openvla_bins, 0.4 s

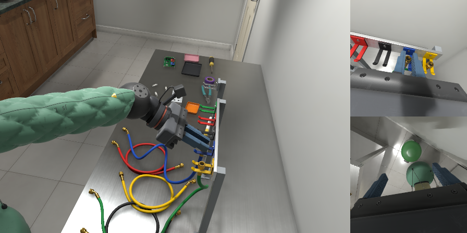R -594 356 441, -9 77 63, -84 28 -46, 110. L 73 69 663, 83 51 23, -16 61 -78, 16. Camera 818, 9 -77 -63

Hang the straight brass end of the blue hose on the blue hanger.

128 128 128 128 128 128 255 129 131 131 128 127 129 83
